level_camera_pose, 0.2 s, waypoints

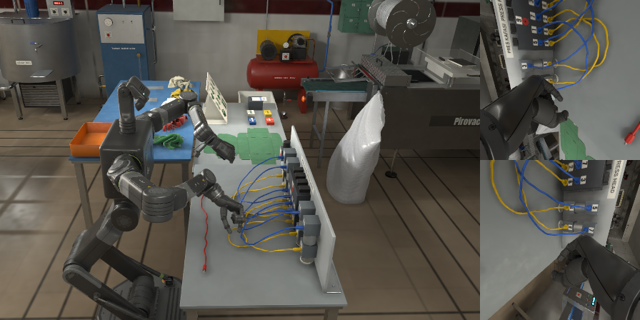R 5 1000 1279, 18 73 -66, 87 20 45, 13, tips 15 27 124, 15 66 125, 7 44 74, -10 40 66, -22 39 60. L -37 1009 1849, 16 76 63, -87 -20 46, 12, tips 15 -28 124, 15 -66 125, 6 -44 74, -10 -40 66, -21 -39 60. Base. Camera 1181, 1 48 88, 100 -3 0
R501750570518573434587520545013t500500500i500500500m500500500r500500500l500500500 L491752712516576563413480546012t500500500i500500500m500500500r500500500l500500500 B500500500

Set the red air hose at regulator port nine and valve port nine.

R492756568501571430591529531013t499499500i499500500 L482758722501575566411470535012t500499500i499500499
